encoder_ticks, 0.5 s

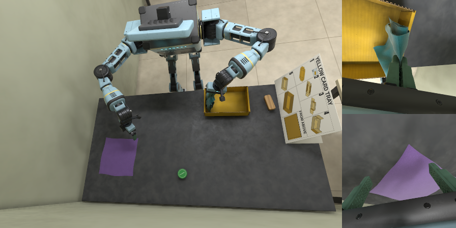R joints 131 37 -104 74 -100 80 -96, 673 -318 889, 25 -23 -94, 70 71 1, 110. L joints 139 60 -104 115 -67 71 49, 464 218 929, -1 -37 -93, -4 -93 37, 3. Torso joints 343. Base. Camera 1005 218 2036, -36 -20 -91, -2 98 -21
3535,2464,862,2892,908,2962,954,110,3634,2729,870,3355,1281,2857,2605,3,343,0,0,2048

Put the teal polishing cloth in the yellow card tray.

3535,2464,862,2891,908,2962,954,110,3543,2821,877,3324,1329,2791,2445,0,343,0,0,2048
